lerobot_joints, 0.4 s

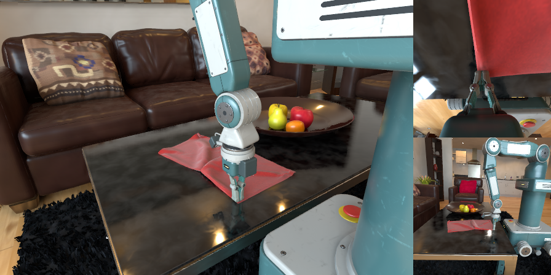R joints -13 85 112 0 -17 13, 310 67 460, 0 0 -100, 1 -100 0, 0. Base. Camera -49 347 790, 80 -46 -38, -52 -85 -5
{"j1.pos": -12.8, "j2.pos": 84.7, "j3.pos": 112.2, "j4.pos": -0.4, "j5.pos": -17.0, "j6.pos": 12.8, "grip.pos": 0, "forward.pos": 0.0, "left.pos": 0.0, "turn_left.pos": 0.0}

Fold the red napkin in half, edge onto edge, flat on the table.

{"j1.pos": -13.0, "j2.pos": 84.6, "j3.pos": 112.7, "j4.pos": -0.8, "j5.pos": -17.2, "j6.pos": 13.3, "grip.pos": 0, "forward.pos": -0.1, "left.pos": 0.0, "turn_left.pos": 0.0}
